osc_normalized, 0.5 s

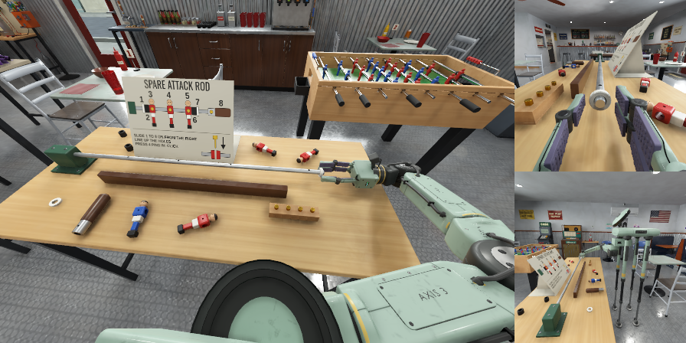R 648 -183 61, 0 100 -6, 100 0 0, 44. Base. Camera 235 8 494, 67 7 -74, 10 -99 0

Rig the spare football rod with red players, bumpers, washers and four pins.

[-0.002, -0.138, 0.267, 0.000, 0.000, 0.000, 0.27, 0.000, 0.000, 0.000]
